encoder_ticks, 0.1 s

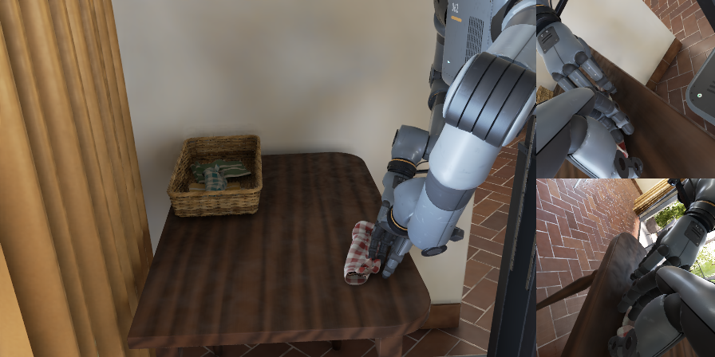R joints -14 46 -66 126 -9 -35 -7, 255 -21 24, 32 0 -95, 20 98 6, 32, tips 17 22 123, 26 71 124, 6 70 124, -15 71 121. L joints 62 66 -128 118 -45 -11 64, 288 110 23, 30 0 -95, 19 98 6, 31, tips 17 -23 123, 26 -71 125, 6 -70 125, -15 -71 121. Torso joints 724. Base. Camera 538 1063 648, -1 -92 -40, -100 3 -4
1885,2574,1295,3484,1941,1646,1966,32,17,22,123,26,71,124,6,70,124,-15,71,121,2752,2800,594,3394,1535,1921,2779,31,17,-23,123,26,-71,125,6,-70,125,-15,-71,121,724,0,0,2048

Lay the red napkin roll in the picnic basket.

1901,2586,1286,3498,1983,1624,1969,32,17,23,123,26,71,124,6,70,124,-15,72,122,2755,2807,595,3391,1550,1964,2787,31,17,-23,123,26,-70,125,6,-71,125,-14,-71,121,724,0,0,2048
